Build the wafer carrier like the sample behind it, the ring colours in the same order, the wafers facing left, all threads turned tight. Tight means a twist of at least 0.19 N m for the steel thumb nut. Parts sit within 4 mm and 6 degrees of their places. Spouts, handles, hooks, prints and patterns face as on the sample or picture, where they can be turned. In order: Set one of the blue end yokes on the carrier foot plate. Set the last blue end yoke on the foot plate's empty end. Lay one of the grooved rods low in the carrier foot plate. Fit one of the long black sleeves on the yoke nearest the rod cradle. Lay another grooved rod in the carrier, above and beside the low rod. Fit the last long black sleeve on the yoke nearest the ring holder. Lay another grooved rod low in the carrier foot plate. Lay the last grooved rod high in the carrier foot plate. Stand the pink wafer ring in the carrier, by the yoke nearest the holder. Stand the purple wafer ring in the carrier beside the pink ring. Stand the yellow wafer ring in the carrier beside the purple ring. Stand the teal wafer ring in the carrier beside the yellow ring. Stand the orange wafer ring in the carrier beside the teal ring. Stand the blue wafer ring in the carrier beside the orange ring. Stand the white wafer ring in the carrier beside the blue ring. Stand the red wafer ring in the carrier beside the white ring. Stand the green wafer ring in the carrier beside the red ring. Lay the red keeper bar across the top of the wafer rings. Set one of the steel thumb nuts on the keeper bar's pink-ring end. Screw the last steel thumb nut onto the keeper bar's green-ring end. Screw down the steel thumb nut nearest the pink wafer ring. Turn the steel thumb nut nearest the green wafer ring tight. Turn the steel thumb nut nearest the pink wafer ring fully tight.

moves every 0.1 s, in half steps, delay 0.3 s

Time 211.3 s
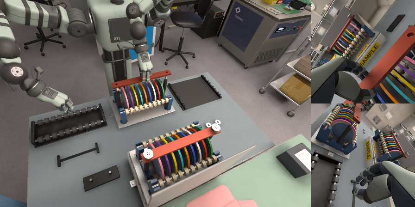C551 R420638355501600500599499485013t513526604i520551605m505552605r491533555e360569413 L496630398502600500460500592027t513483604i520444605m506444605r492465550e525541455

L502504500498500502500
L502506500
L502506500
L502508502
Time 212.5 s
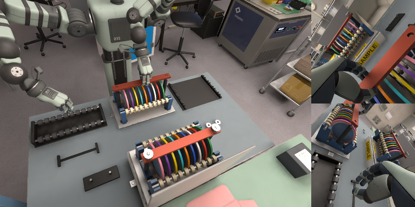C551 R420638355501600500599499485013t513526604i520551605m505552605r491533555e360569413 L496634397501600500460501592027t513483604i520444605m506444605r492465550e524543452

hold
L501500504
L501504504
L501508504500502500500
L501512504
L501514504
L501514504
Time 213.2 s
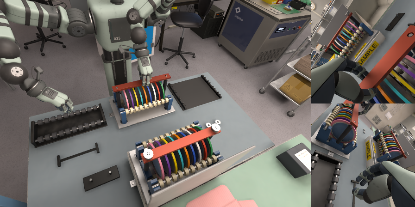C551 R420638355501600500599499485013t513526604i520551605m505552605r491533555e360569413 L496635397501600500460501592027t513483604i520444605m506444605r492465550e524543452

L501512504
L502508502
hold
hold
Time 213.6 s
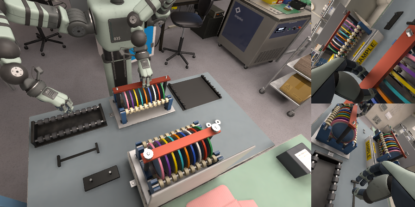C551 R420638355501600500599499485013t513526604i520551605m505552605r491533555e360569413 L496638397501600500461501592027t513483604i520444605m506444605r492465550e524545450

hold
L499500504t500497500i500502500m500501500
Lt499500500i500501500m500501500
L501500504t500501500i500499500m500499500
L504498503
L506486501t500501500i500499500m500498500
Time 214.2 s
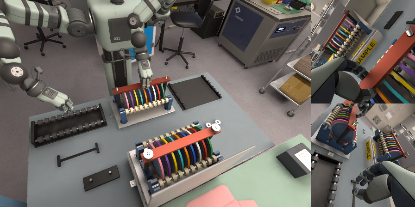C551 R420638355501600500599499485013t513526604i520551605m505552605r491533555e360569413 L496639397501600500461501592027t512483605i520444605m506443606r492465550e524545449

L514474498t500501500i500498500
L536474491500502500500t500505500i500495500m500495500
L561486483500504500500t500504500i500493500m500493500r500501503
L587502471500506500500t500501500r500501504e579524512
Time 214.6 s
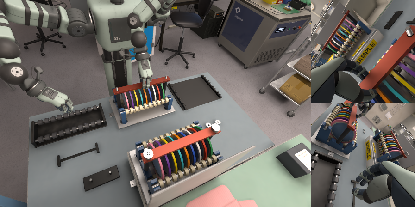C551 R420638355501600500599499485013t513526604i520551605m505552605r491533555e360569413 L497637397501600500461501592030t512485605i520442605m506442606r492465550e525544451

L605518464500506502500r500501504e592538510
L613530461500506502500r500500503
L611536463498508500500t500499500
L606542466498508500500
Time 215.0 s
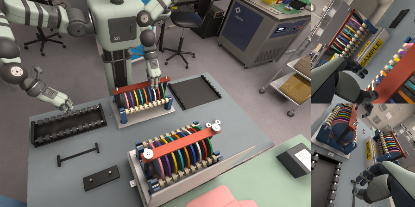C551 R420638355501600500599499485013t513526604i520551605m505552605r491533555e360569413 L511636392501600500464500593040t512488605i520436606m506435606r492466553e541548455

L606548468500508500500
L606552468500506500500
L606552468498506500500
L606552468498508500500
